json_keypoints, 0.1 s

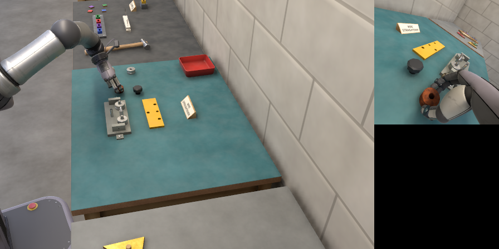R 506 7 20, 32 -5 -94, -15 -99 0, 33, tips 13 16 104, 20 62 105, 5 62 105, -9 36 47. Base. Camera 137 -1276 830, 37 70 -60, 89 -46 1
{"arm": {"points": [466.7, 12.3, 133.4, 509.6, 33.1, 20.1, 501.7, -19.7, 20.0], "thumb": [12.6, 16.0, 104.3], "index": [20.3, 62.3, 105.4], "middle": [5.0, 61.6, 105.0], "ring": [-8.6, 36.1, 47.2]}, "base": [0.0, 0.0, 0.000]}

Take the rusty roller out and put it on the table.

{"arm": {"points": [474.8, 20.3, 164.8, 517.1, 47.4, 51.5, 511.5, -13.9, 51.5], "thumb": [12.6, 11.0, 104.3], "index": [20.3, 67.9, 105.4], "middle": [5.0, 67.1, 105.0], "ring": [-8.6, 35.6, 49.2]}, "base": [-0.1, -0.1, 0.000]}
